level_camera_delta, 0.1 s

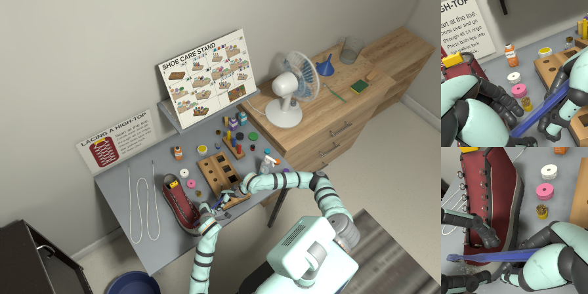R 29 1369 582, -48 50 -72, -49 52 70, 0, tips 12 38 104, 17 45 105, 3 41 105. L -2 1363 574, 32 89 33, 64 5 -76, 26, tips 13 -20 104, 17 -59 105, 4 -58 105. Base. Camera 1505, 2 83 55, 100 -3 0

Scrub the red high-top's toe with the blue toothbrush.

R500500500t501508497i500493497m501497499 L500500500500500500494t500498500i500504500m500505500
